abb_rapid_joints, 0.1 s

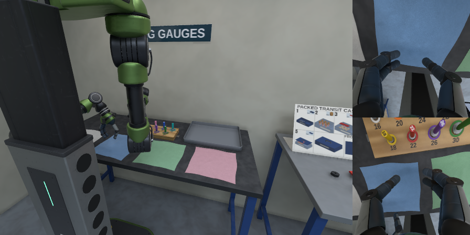R joints -25 -3 124 30 -92 122, 431 -16 130, 20 -2 -98, -5 -100 1, 46, tips 0 -32 146, 12 31 147, -12 31 147. L joints -17 -26 137 36 -96 117, 278 95 86, 0 3 -100, 1 -100 -3, 46, tips 0 32 145, 12 -31 147, -12 -31 146. Torso joints 696. Base. Camera -465 -545 577, 89 26 -38, 28 -96 1
T_ROB_R: MoveAbsJ [-24.6,-2.6,124.4,29.8,-91.9,122.3], vmax, fine, tool0;
T_ROB_R: g_MoveTo 46.2;
T_ROB_R: Set_thumb [0.0,-32.3,145.6];
T_ROB_R: Set_index [11.5,31.0,146.5];
T_ROB_R: Set_middle [-11.5,31.0,146.5];
T_ROB_L: MoveAbsJ [-17.3,-25.6,136.8,36.3,-95.8,116.8], vmax, fine, tool0;
T_ROB_L: g_MoveTo 45.6;
T_ROB_L: Set_thumb [0.0,31.8,145.4];
T_ROB_L: Set_index [11.5,-30.9,146.5];
T_ROB_L: Set_middle [-11.5,-31.0,146.5];
Set_torso [695.5];
Set_base [0.0,0.0,0.0];

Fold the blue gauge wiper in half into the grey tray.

T_ROB_R: MoveAbsJ [-29.8,2.3,116.5,29.3,-90.8,128.9], vmax, fine, tool0;
T_ROB_R: g_MoveTo 46.3;
T_ROB_R: Set_thumb [0.0,-32.5,145.7];
T_ROB_R: Set_index [11.5,31.0,146.7];
T_ROB_R: Set_middle [-11.5,31.0,146.7];
T_ROB_L: MoveAbsJ [-20.4,-32.0,136.6,36.8,-90.8,112.4], vmax, fine, tool0;
T_ROB_L: g_MoveTo 45.9;
T_ROB_L: Set_thumb [0.0,31.6,145.5];
T_ROB_L: Set_index [11.5,-31.0,146.6];
T_ROB_L: Set_middle [-11.5,-31.8,146.4];
Set_base [-0.1,0.1,0.0];
